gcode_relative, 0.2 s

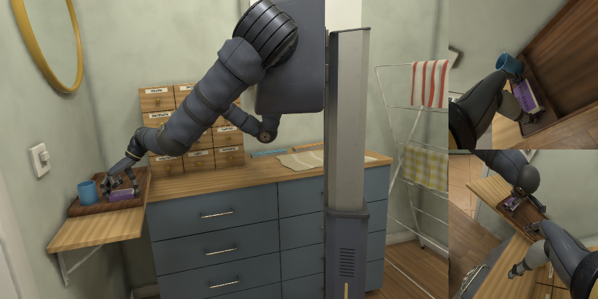R 472 -170 175, 0 0 -100, 82 58 0, 96, tips 15 -12 123, 21 106 124, 4 106 125, -13 107 122, -28 104 102. L 636 40 44, -4 12 -99, -89 -45 -2, 83, tips 15 3 125, 24 -96 127, 6 -93 125, -10 -43 56, -22 -42 51. Base. Camera -14 828 419, 29 -92 -25, -96 -28 -9

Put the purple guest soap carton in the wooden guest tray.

T2 G91 G1 X0.0 Y-0.1 Z0.8 A0.0 B0.0 C0.0 S81.6
T2 M100 (thumb) 0.1 10.5 -1.3
T2 M100 (index) 0.0 -1.4 -0.1
T2 M100 (middle) -0.1 -9.2 0.3
